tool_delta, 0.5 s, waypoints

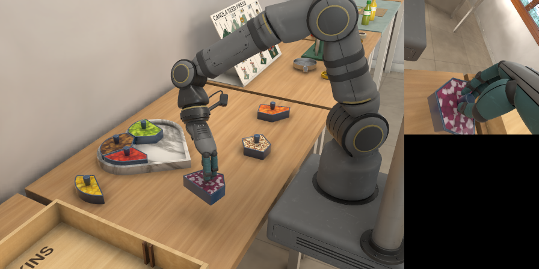R 1 531 728, 0 100 0, 23 0 -97, 11, tips 13 28 104, 20 50 105, 5 52 105. Base. Camera 1467, -1 51 86, 100 2 0

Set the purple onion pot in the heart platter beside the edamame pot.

R492424477500500596489t501509497i499495498m500496498 B500500500
